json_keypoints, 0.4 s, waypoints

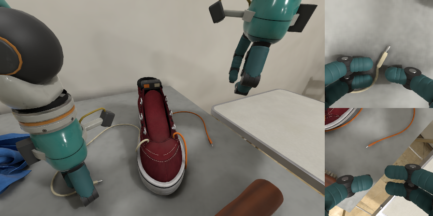R 421 -215 957, 18 -1 -98, 83 -54 16, 14, tips 0 -16 129, 12 15 130, -12 15 131. L 377 91 805, -1 0 -100, -84 -55 0, 14, tips 0 16 129, 12 -15 131, -12 -15 130. Base. Head -12 30. Camera 197 -19 1061, 85 -18 -50, -21 -98 0
{"right": {"points": [399.0, -214.4, 1075.3, 406.9, -206.4, 954.7, 434.9, -224.5, 960.0], "thumb": [0.0, -15.9, 129.2], "index": [11.5, 14.9, 130.5], "middle": [-11.5, 15.0, 130.8]}, "left": {"points": [377.4, 90.3, 924.8, 362.5, 81.4, 804.8, 390.8, 99.8, 804.7], "thumb": [0.0, 15.9, 129.1], "index": [11.5, -15.0, 130.5], "middle": [-11.5, -14.7, 130.4]}, "base": [0.0, 0.0, 0.000], "head": [-0.209, 0.526]}

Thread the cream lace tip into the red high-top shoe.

{"right": {"points": [399.0, -214.4, 1075.8, 406.9, -206.4, 955.1, 434.9, -224.6, 960.5], "thumb": [0.0, -16.1, 129.3], "index": [11.5, 15.2, 131.0], "middle": [-11.5, 14.7, 131.0]}, "left": {"points": [377.3, 90.9, 916.8, 363.0, 82.4, 796.8, 390.2, 100.1, 796.7], "thumb": [0.0, 16.1, 129.2], "index": [11.5, -15.1, 130.4], "middle": [-11.5, -14.0, 130.3]}}
